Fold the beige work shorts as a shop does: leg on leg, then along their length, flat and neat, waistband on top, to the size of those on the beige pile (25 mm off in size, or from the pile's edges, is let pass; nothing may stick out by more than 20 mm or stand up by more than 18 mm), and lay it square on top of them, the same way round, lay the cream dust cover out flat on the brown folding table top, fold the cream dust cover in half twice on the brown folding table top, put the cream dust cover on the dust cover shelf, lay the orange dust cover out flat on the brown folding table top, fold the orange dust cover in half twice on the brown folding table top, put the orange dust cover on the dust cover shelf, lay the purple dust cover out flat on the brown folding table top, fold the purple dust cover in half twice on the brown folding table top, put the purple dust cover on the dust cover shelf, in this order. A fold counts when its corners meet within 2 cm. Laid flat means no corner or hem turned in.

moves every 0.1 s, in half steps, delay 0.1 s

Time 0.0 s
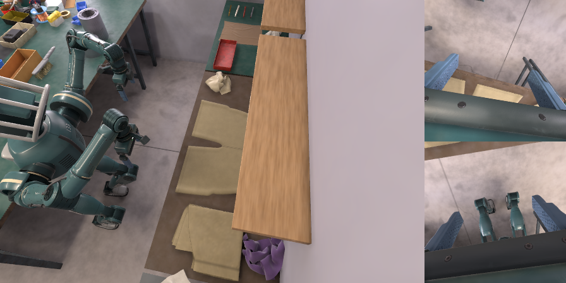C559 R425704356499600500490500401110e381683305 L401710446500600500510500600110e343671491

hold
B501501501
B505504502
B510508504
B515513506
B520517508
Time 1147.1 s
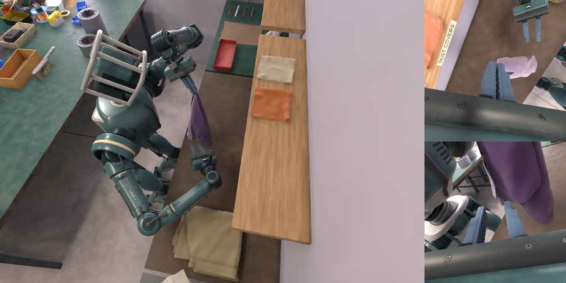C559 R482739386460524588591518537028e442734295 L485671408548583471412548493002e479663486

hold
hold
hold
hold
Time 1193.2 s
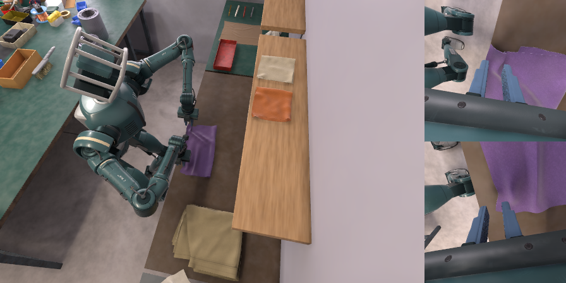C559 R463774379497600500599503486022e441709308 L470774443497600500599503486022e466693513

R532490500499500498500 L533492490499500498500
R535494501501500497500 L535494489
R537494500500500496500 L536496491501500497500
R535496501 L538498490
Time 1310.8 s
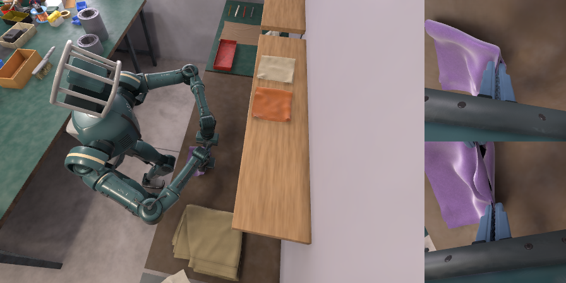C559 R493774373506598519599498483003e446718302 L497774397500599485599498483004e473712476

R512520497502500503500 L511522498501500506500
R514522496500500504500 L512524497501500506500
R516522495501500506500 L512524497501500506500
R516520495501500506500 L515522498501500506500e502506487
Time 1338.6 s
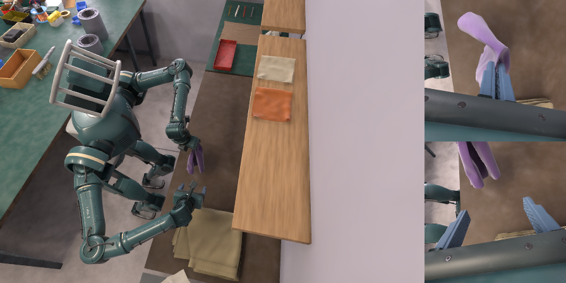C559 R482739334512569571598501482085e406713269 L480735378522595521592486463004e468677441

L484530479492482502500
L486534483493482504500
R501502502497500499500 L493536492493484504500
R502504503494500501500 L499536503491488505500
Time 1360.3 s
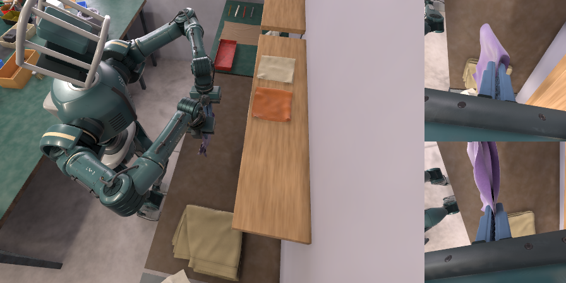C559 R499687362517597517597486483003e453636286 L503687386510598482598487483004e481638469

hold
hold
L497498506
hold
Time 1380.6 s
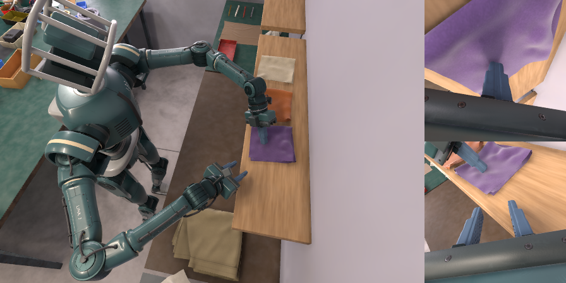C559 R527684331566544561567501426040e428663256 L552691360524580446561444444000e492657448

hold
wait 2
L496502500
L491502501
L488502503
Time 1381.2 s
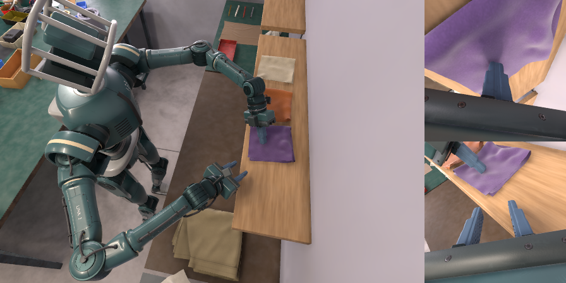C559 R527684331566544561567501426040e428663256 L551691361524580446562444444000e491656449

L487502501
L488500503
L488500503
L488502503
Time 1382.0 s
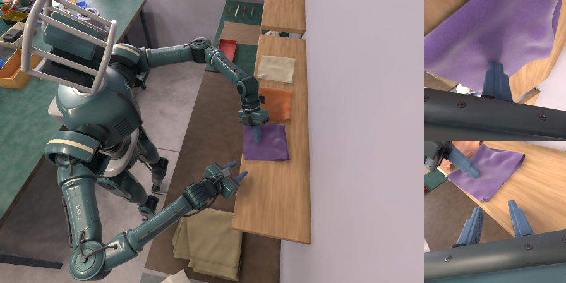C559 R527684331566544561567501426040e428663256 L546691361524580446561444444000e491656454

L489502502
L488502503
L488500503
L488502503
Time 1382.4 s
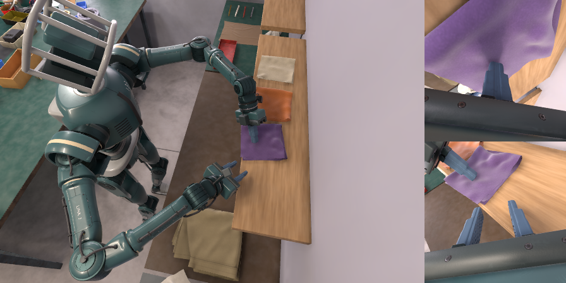C559 R527684331566544561567501426040e428663256 L543691362524580445561444444000e490656455

L488502503
L488500503
L488502503
hold
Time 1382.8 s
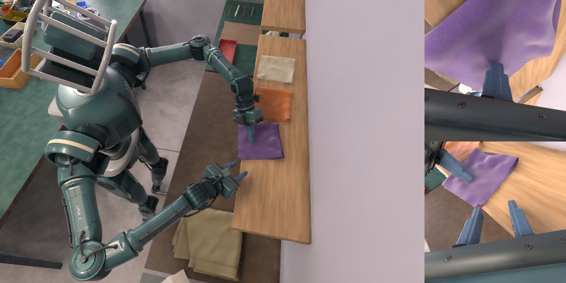C559 R527684331566544561567501426040e428663256 L540691362524580446562444444000e490656457

L497502499
hold
hold
R497498499494498497500
R493498500485494495500
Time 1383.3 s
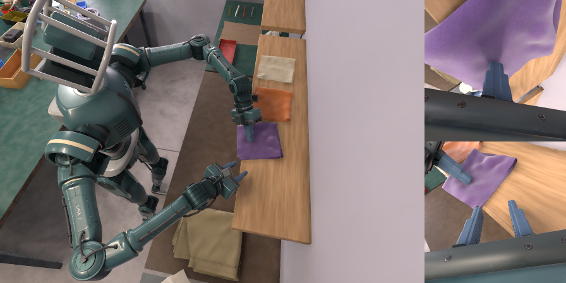C559 R527684331566544561567500426040e428662256 L540691362524580446561444444000e490656457

R489498502478490494500
R489496502472488491500
R488496503467488491500
R488498503467488491500
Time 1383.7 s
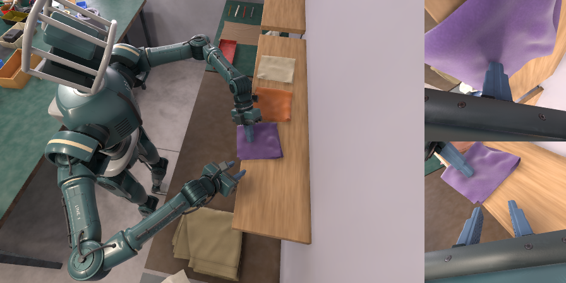C559 R525683331565550557572483433040e428660256 L540691362524580446561444444000e490656457

R488500503467486491500
R490500503467486491500
R490500503467488491500e507480505
R491502505469488490500e508476507
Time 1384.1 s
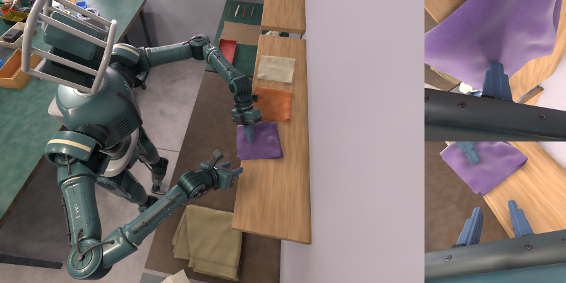C559 R522683332564559550576462447040e429657257 L540691362524581446561444444000e490656457

R493502504469486490500e507484505
R495502503467486491500e510488506
R496502505469490490500
R497502506470492488500
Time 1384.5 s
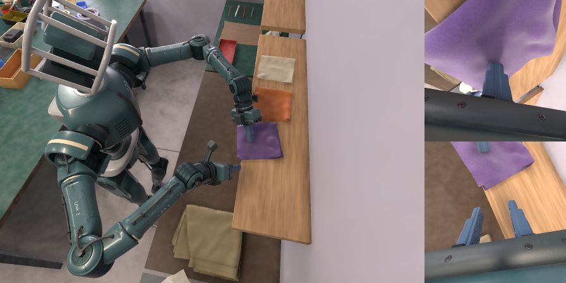C559 R521683332564565541577446466040e431653259 L540691362524581446562444444000e490656457

R500506512469494483500
R502510515470494480500
R502516520472496479500
R501520522472496479500
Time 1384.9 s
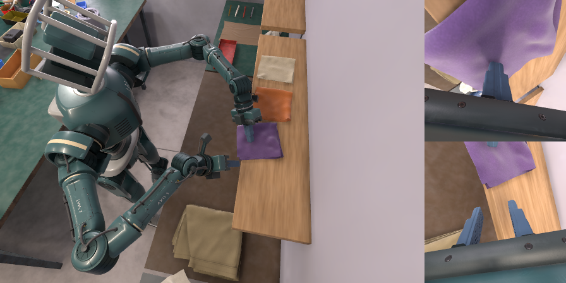C559 R521685335571564529570430484040e435652261 L540691362524580446561444444000e490656457

R502520524471496478500
R504518523474496478500
R506516522475496480500
R509516523478496483500e530504520
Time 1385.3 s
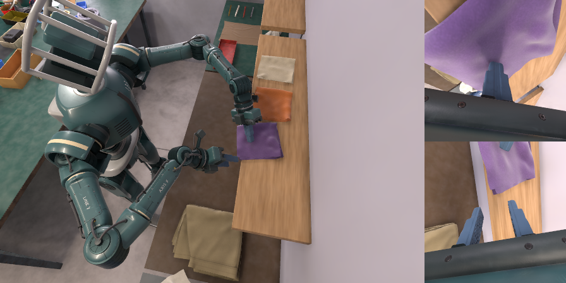C559 R521689340580556519557418501040e441654265 L540691362524581446561444444000e490656457

R514520529487492489500e527504519
R522520531495488496500
R530514524500492500500
R534504515501496502500
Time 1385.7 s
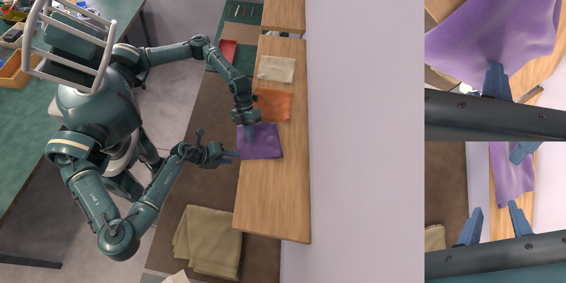C559 R525693346583552520551415512040e447655269 L540691362524580446561444444000e490656457

R527500507
R520498502
hold
R503500501
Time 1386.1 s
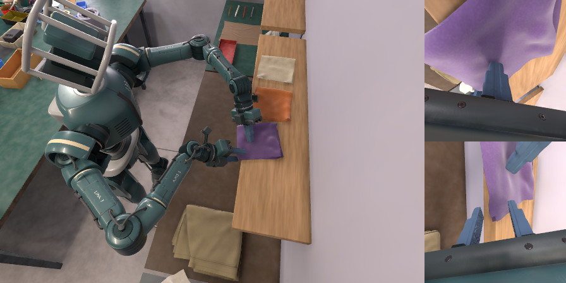C559 R530693348582553521551415512040e449655271 L540691362524580446561444444000e490656457

hold
hold
R502498499
R504496500
R506492503
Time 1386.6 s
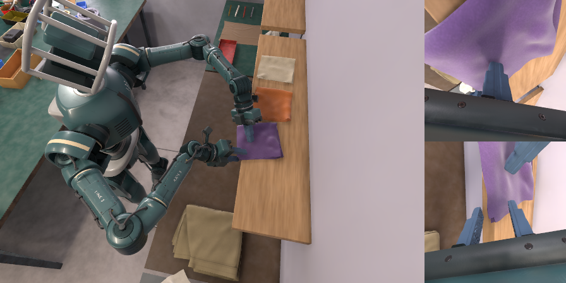C559 R530693348582553521551415512040e449655271 L540691362524580446561444444000e490656457

R506490503500498500500
R505490501
R504488500
R504488502
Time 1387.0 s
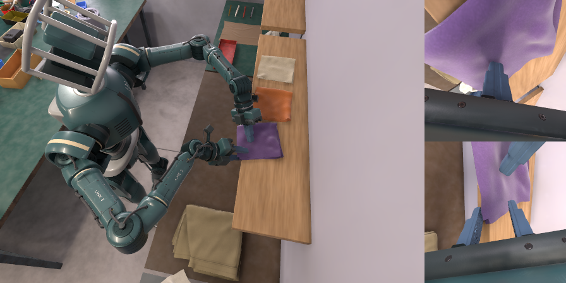C559 R532691349582553522551415512040e449654272 L540691362524580446561444444000e490656457

R501488502
R501488502
R502488499
R504488500
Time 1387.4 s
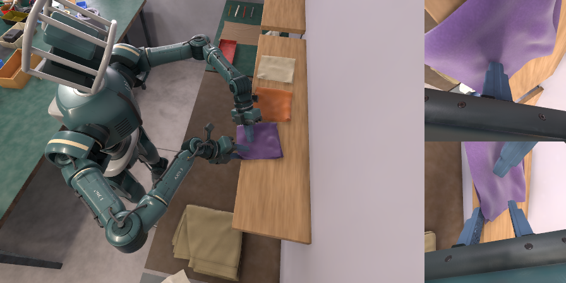C559 R532688349582553522551415512040e450652272 L540691362524580446561444444000e490656457

R504488500
R505490501
R504492500
R504494500
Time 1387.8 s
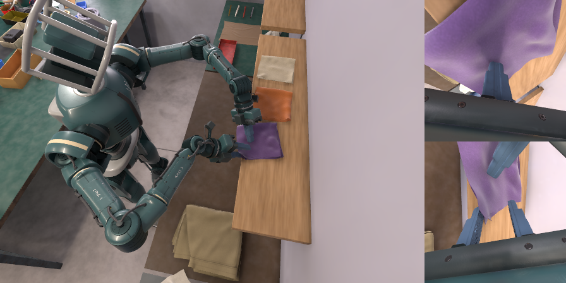C559 R533686349582553522551415513040e450651272 L540691362524580446561444444000e490656457

R502496499
hold
R500498500
hold
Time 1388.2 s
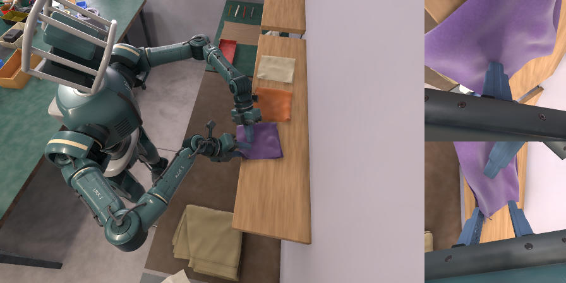C559 R533685349582553522551415512040e450651272 L540691362524580446561444444000e490656457

hold
hold
R503502498499500498493
R506500499
R508500498
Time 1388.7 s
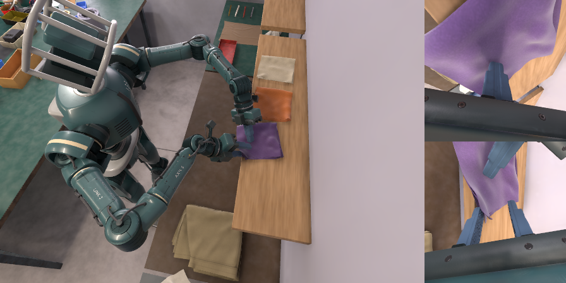C559 R534685349583552521550415513033e450651273 L540691362524580446561444444000e490656457

R511500498500502500500
R512500497
R512500497
R511502498
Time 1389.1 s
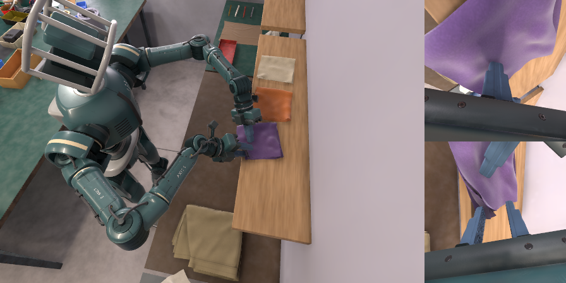C559 R536685348583552520551415512033e451651273 L540691362524580446561444444000e490656457

R511502498
R511504498
R511504498
R511504498e502492503
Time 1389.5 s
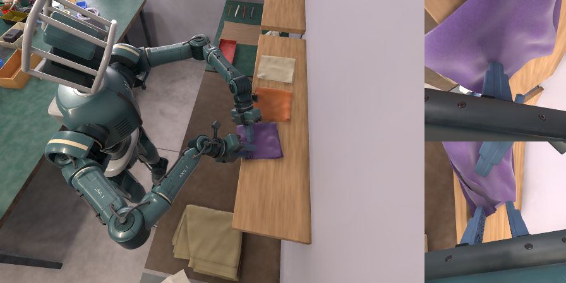C559 R538685348583552521551415512033e452651274 L540691362524580446561444444000e490656457

R509502499e503492505
R506502499e501496502
Re500500500
R502500499
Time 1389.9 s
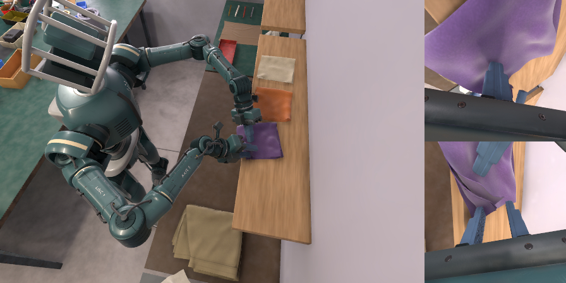C559 R540686348583552521551415512033e452650275 L540691362524580446561444444000e490656457

hold
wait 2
R502502499
R503506501
R500508500
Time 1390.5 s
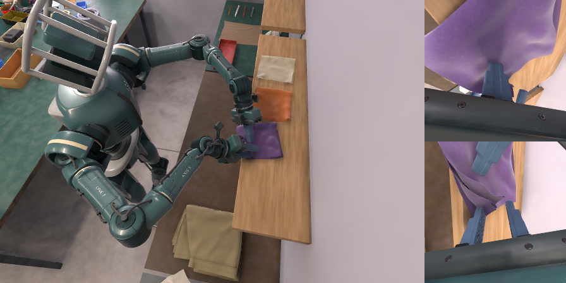C559 R540686348583552521551415512033e452651275 L540691362524580446561444444000e490656457

R500508500
R500508500
hold
R500506500498500501500
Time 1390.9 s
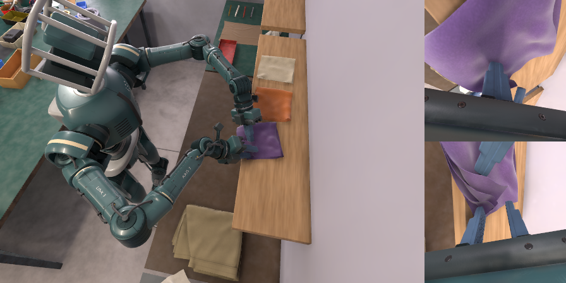C559 R540687348583552521550414512033e452651275 L540691362524580446561444444000e490656457

hold
hold
hold
hold
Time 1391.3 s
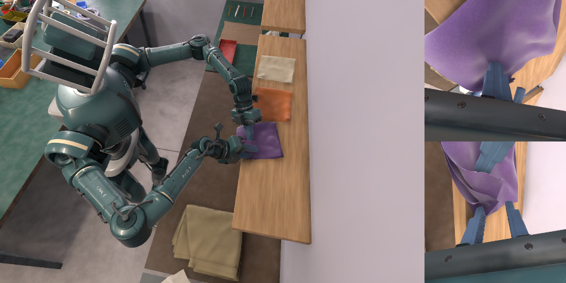C559 R540687348583552520550415513033e452651275 L540691362524580446561444444000e490656457

hold
R502504499
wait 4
L502494503
L505486509
L514478508500502500500
L523476500
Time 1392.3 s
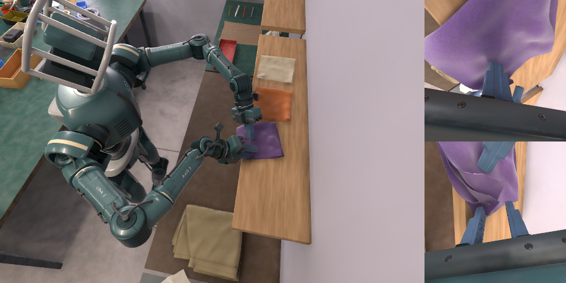C559 R540687348583552520550415513033e452651275 L541689364523581446561444444000e490655458

L531482494
L536488491
L538492490
L537496488
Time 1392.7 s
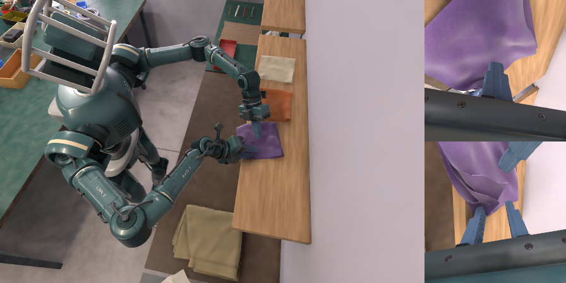C559 R540687348583552520550415513033e452651275 L548685362523581445561445443000e491655451

L533498481
L525500472
L517502465
L510504462
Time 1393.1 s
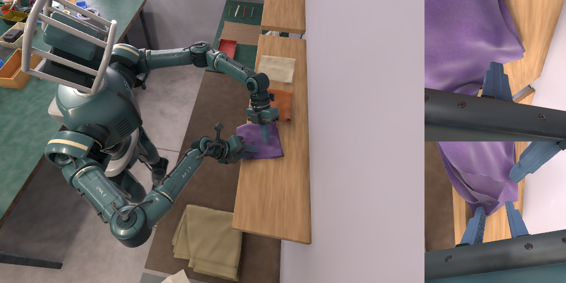C559 R540687348583552520550415513033e452651275 L554685357522581445561445443000e492655442

L507506461
L506508462
L504514470
L501520481
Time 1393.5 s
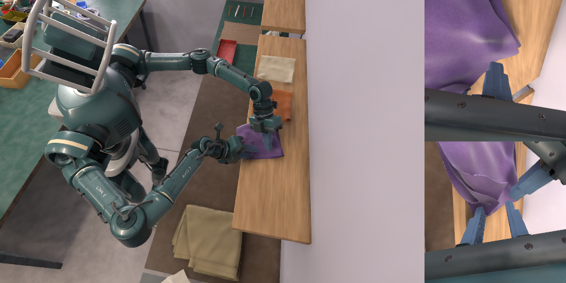C559 R540687348583552520550415513033e452651275 L555687349523581445561445443000e492656433

L499520491e499502498
L497516495
hold
L500504500
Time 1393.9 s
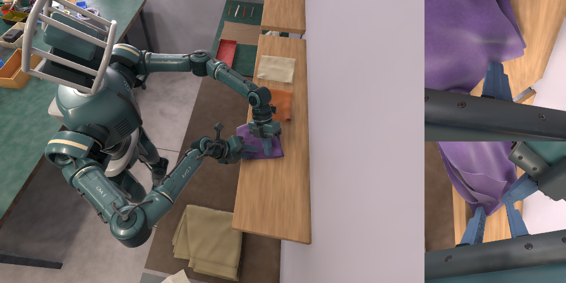C559 R540687348583552520550415513033e452651275 L554690348523581445561444444000e492656433

hold
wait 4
L500504500
L500506500
L502506499
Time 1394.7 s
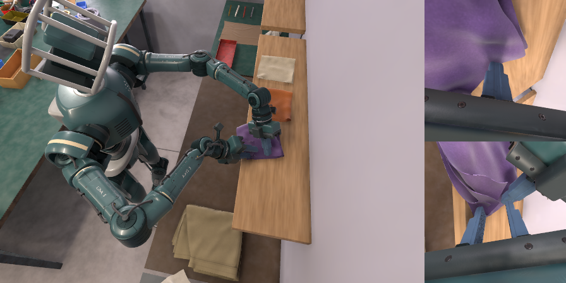C559 R540687348583552520550415513033e452651275 L554691348523581445561444444000e492657433

L502506499
L500506500
hold
hold
R500506500 L502504499
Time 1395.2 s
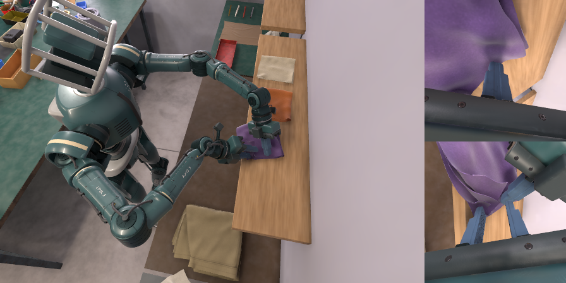C559 R540687348583552520550415513033e452651275 L554691348523580445561444444000e492657433

hold
hold
R502504499
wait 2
R500506500 L503504501
L504504500
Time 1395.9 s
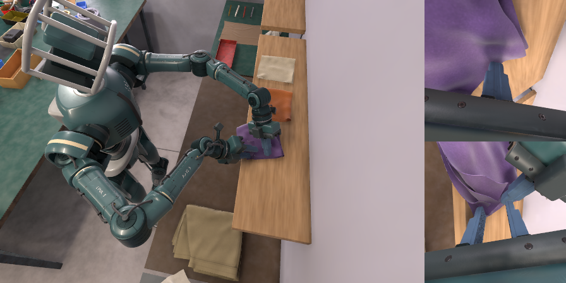C559 R540687348583552520550415513033e452651275 L555691348523580445561444444000e492657433

R502504499 L507504500
L507504500
L509504499
R500506500 L508504498
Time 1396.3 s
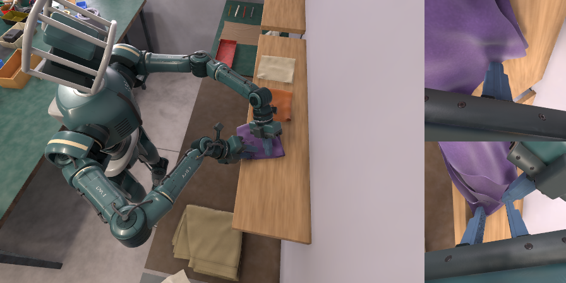C559 R540687348583552520550415513033e452651275 L556691348523581445561444444000e492657432

L508502498
L509504499
R502504499 L509504499
L507502500
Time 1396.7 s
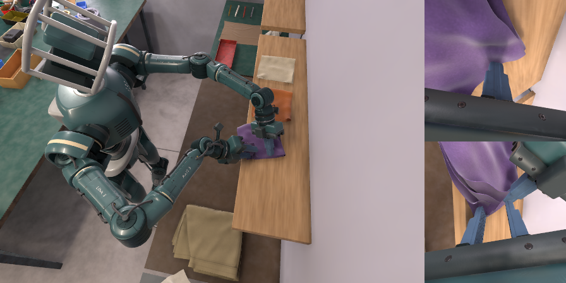C559 R540687348583552520550415513033e452651275 L557691348523581445561444444000e491657430

L509504499
R500506500 L509504499
hold
R500504500
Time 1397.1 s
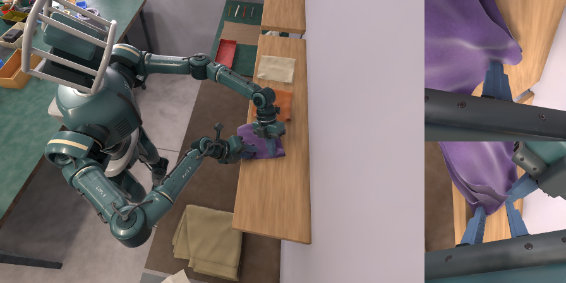C559 R540687348583552520550415513033e452651275 L558691348523581445561444444000e491657428

hold
R502506499
hold
R500500500
hold
R498500501501500502500
R494498501
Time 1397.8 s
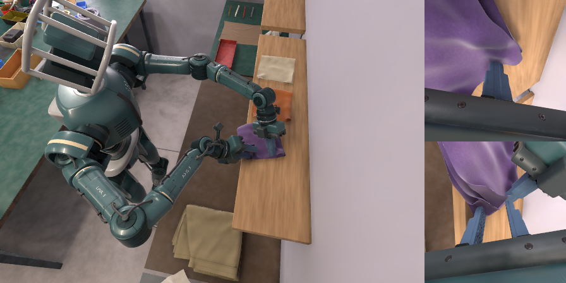C559 R540687348583552520551415513033e452651275 L558691348523581445561444444000e491657428

R488496500
R487496501
R488498500
R488500500
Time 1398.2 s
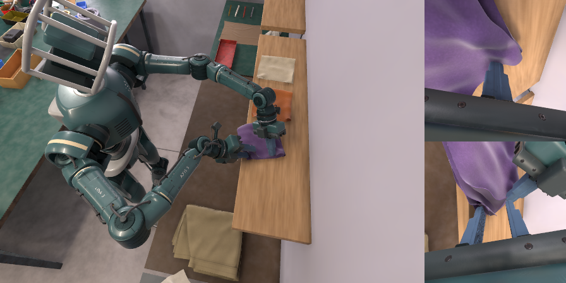C559 R537686348583553520551415512033e451651274 L559691348523581445561444444000e491657428

R488500500
R490500499
R491502501
R494502501
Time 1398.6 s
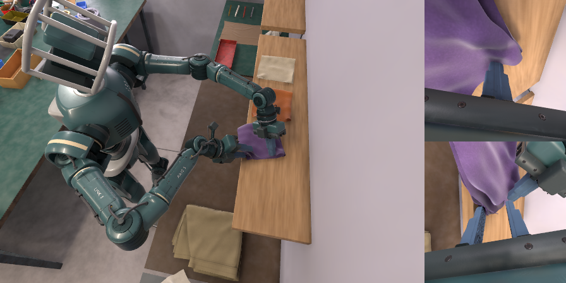C559 R535686348583553521551415513033e450651273 L559691348523581445561444444000e491657428

R497502499
hold
R500500500
hold
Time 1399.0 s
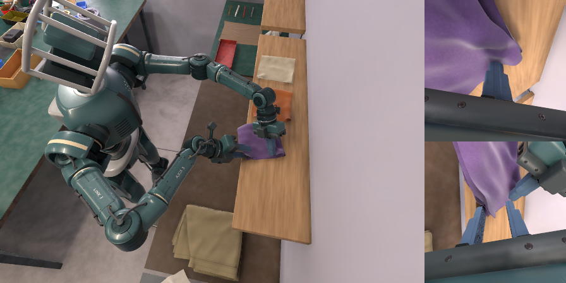C559 R534686348583553520551415512033e450651273 L559691348523581445561444444000e491657428

hold
R501502497
R502502496501498502500
R507502496
R510500497
R509500499
